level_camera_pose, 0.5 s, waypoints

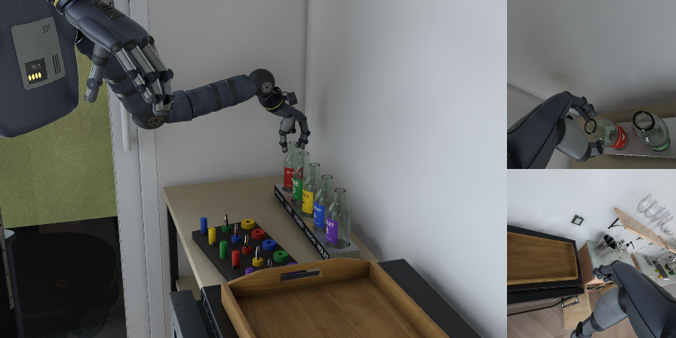R -169 253 913, 0 100 0, 93 0 -36, 96, tips 15 -12 123, 21 106 124, 4 106 125, -13 107 122, -28 104 102. L 110 652 1852, 0 100 -1, -77 0 -64, 42, tips 15 -18 125, 24 -75 125, 6 -75 125, -10 -40 65, -21 -39 59. Base. Camera 819, 0 36 93, 100 0 0
R458563478500600500593500464096t500500500i500500500m500500500r500500500l500500500 L528663713500600499423500436042t500500500i500500500m500500500r500500500l500500500 B500500500

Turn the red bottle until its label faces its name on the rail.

L528663713500600499449499414042
